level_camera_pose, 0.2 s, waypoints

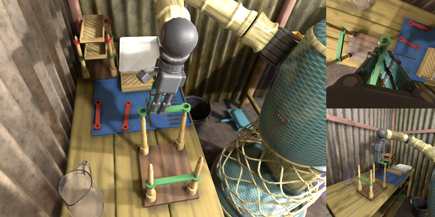R 1 497 463, -19 98 -3, -17 0 99, 16. Camera 766, 3 74 67, 100 -4 0
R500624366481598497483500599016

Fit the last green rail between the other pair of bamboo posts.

R500631365482598497483500599000
